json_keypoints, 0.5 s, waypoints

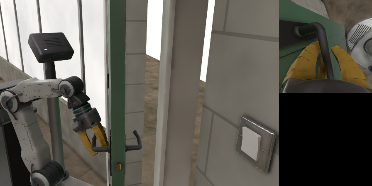R 314 32 980, 45 5 -89, -73 -56 -40, 33. Camera 755 -567 1436, -42 85 -31, 89 45 3
{"arm": {"points": [260.1, 25.1, 1086.8, 333.5, 46.5, 990.6, 295.0, 16.8, 969.3]}}

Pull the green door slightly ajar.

{"arm": {"points": [237.5, 21.3, 1136.7, 328.1, 53.8, 1049.1, 252.0, 1.3, 1008.9]}}
